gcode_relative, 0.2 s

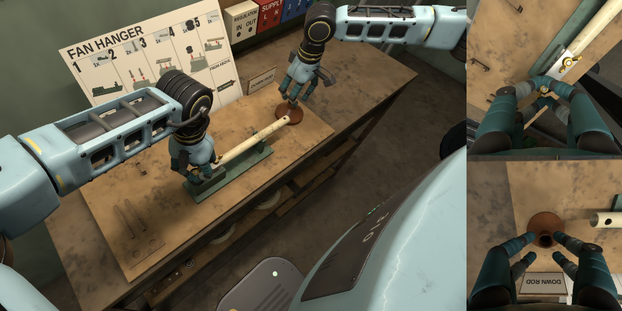R 448 -335 96, 0 -1 -100, 3 100 -1, 25, tips 19 -21 131, 19 21 131, -19 21 131, -19 -21 131. L 418 40 118, 0 0 -100, -80 -60 0, 0, tips 20 2 129, 19 -8 131, -19 -2 130, -19 8 131. Base. Camera 161 178 625, 39 -38 -84, -65 -76 5

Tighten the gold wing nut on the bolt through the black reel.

T1 G91 G1 X-0.1 Y1.2 Z-2.6 A0.5 B0.2 C0.0 S25.2
T2 G91 G1 X-0.9 Y-0.2 Z0.0 A0.0 B0.0 C4.2 S0.0
T2 M100 (thumb) -0.5 -2.8 -1.0
T2 M100 (index) 0.0 4.2 -3.5
T2 M100 (middle) 0.0 4.5 -2.7
T2 M100 (ring) 0.0 -4.5 -3.6
